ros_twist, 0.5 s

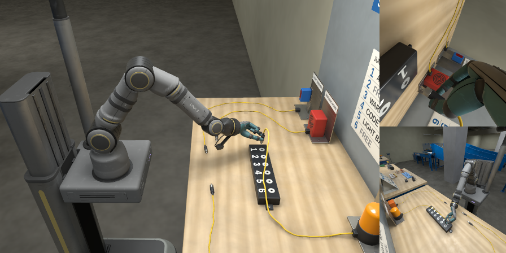R 618 108 90, 87 -25 -43, 27 96 1, 3, tips 14 28 104, 13 50 105, 5 38 54. Base. Camera 417 -850 773, -6 83 -55, 100 4 -4

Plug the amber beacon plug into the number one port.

twist: {linear: {x: 0.002, y: -0.003, z: -0.011}, angular: {x: -0.08, y: -0.05, z: 0.00}}
gripper: {position: 0.000}
thumb: {thumb_x: -0.002, thumb_y: -0.002, thumb_z: 0.001}
index: {index_x: -0.002, index_y: 0.002, index_z: 0.000}
middle: {middle_x: 0.000, middle_y: 0.000, middle_z: 0.000}
cmd_vel: {linear: {x: 0.000, y: 0.000}, angular: {z: 0.000}}
